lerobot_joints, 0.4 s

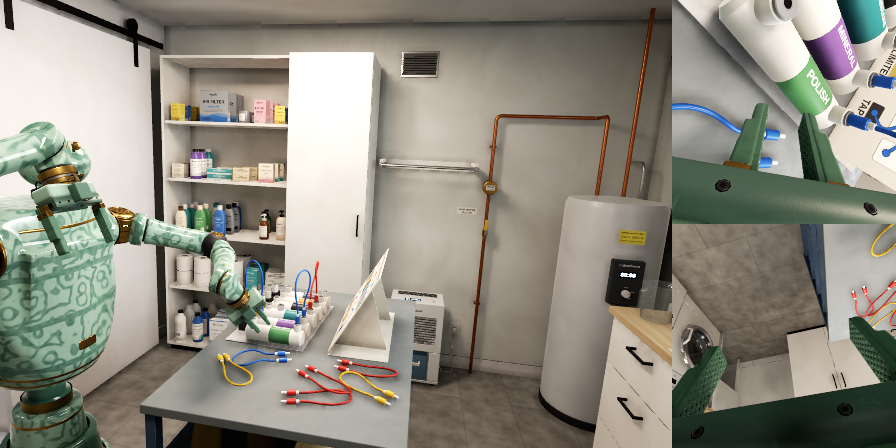R joints 141 53 -84 123 -114 127 -153, 370 -216 436, 42 -1 -91, 0 100 -1, 110. L joints 81 33 -90 95 88 -128 53, 554 258 90, 34 53 -78, 70 41 59, 29. Torso joints 350. Base. Camera 1036 -932 642, -21 96 -17, 97 22 4
{"right_j1.pos": 140.6, "right_j2.pos": 53.2, "right_j3.pos": -84.5, "right_j4.pos": 122.8, "right_j5.pos": -113.6, "right_j6.pos": 126.5, "right_j7.pos": -152.5, "right_grip.pos": 100, "left_j1.pos": 80.7, "left_j2.pos": 33.2, "left_j3.pos": -90.0, "left_j4.pos": 94.9, "left_j5.pos": 88.1, "left_j6.pos": -128.1, "left_j7.pos": 52.9, "left_grip.pos": 26, "t1.pos": 350.1, "forward.pos": 0.0, "left.pos": 0.0, "turn_left.pos": 0.0}

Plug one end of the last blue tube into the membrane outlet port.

{"right_j1.pos": 140.6, "right_j2.pos": 53.2, "right_j3.pos": -84.5, "right_j4.pos": 122.8, "right_j5.pos": -113.5, "right_j6.pos": 126.5, "right_j7.pos": -152.5, "right_grip.pos": 100, "left_j1.pos": 79.2, "left_j2.pos": 31.1, "left_j3.pos": -86.9, "left_j4.pos": 90.6, "left_j5.pos": 85.5, "left_j6.pos": -122.1, "left_j7.pos": 64.4, "left_grip.pos": 26, "t1.pos": 350.1, "forward.pos": 0.0, "left.pos": -0.1, "turn_left.pos": 0.0}
